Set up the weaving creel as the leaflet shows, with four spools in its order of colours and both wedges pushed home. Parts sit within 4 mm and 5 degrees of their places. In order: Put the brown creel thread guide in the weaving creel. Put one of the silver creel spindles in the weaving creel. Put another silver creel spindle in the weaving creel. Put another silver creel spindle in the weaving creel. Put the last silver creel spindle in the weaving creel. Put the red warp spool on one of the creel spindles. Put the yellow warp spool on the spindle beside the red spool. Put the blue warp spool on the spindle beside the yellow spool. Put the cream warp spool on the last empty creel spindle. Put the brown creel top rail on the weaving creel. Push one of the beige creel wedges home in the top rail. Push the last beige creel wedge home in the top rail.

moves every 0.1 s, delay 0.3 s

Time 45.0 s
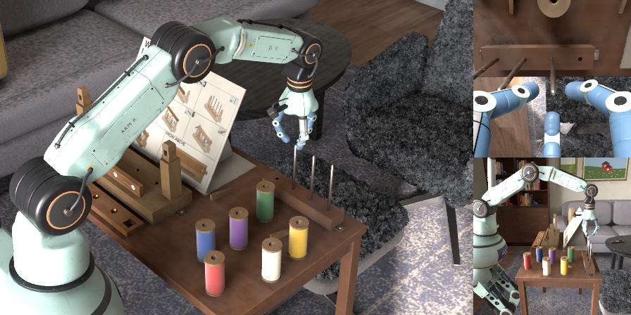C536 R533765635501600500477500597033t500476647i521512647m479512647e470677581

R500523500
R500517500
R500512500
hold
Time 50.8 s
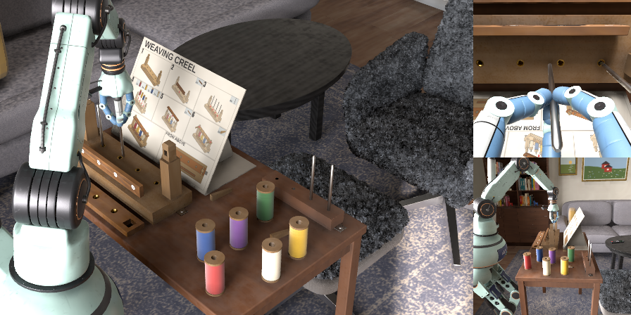C536 R419769667501600501477499597003t500491647i509504648m491504648e420658594

R492504509
R495505505
R499507501
R501507500
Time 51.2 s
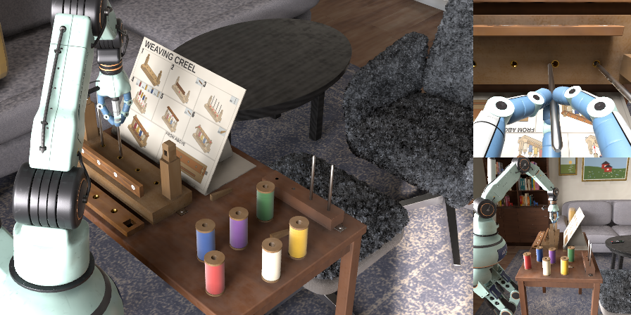C536 R416771669501600501477499597003t500491647i509504648m491504648e419660596

R500506500
R500504500
hold
hold
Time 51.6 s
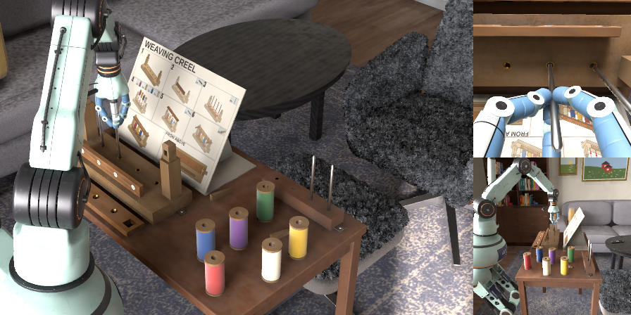C536 R415774671500600501476499597003t500491647i509504648m491504648e418662598

hold
R501503498499500500500
R502506497
R501508498
R500510499
